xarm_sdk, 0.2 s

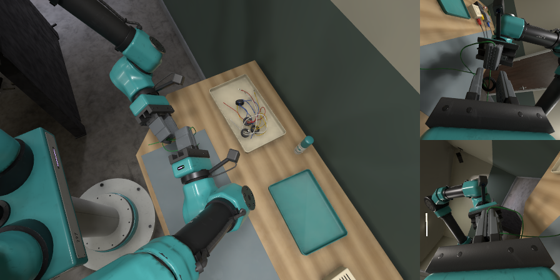R 567 -106 175, 17 98 10, 54 -1 -84, 0. L 534 -82 162, 12 -98 -18, -56 -21 80, 28. Camera 528 -335 686, 16 34 -93, 89 -45 -1
right.set_servo_cartesian([566.7, -105.8, 175.3, -83.5, -31.9, -13.3])
right.set_gripper_position(0)
left.set_servo_cartesian([533.7, -82.2, 162.0, 102.6, -35.2, -0.6])
left.set_gripper_position(249)

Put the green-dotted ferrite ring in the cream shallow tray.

right.set_servo_cartesian([555.6, -110.2, 175.3, -76.5, -40.9, -17.2])
right.set_gripper_position(1)
left.set_servo_cartesian([534.7, -81.3, 166.5, 105.1, -44.4, -1.4])
left.set_gripper_position(6)
